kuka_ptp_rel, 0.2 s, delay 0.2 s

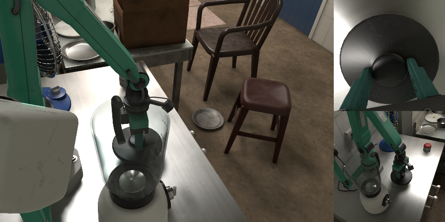R joints 2 1 145 33 -171, 251 -11 73, 1 0 -100, -20 -98 0, 51. Camera 58 -598 724, 32 68 -66, 92 -39 6

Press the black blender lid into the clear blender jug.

PTP_REL {A1 0.88, A2 -4.43, A3 -5.50, A4 10.09, A5 -0.40}
GRIP(40.8)
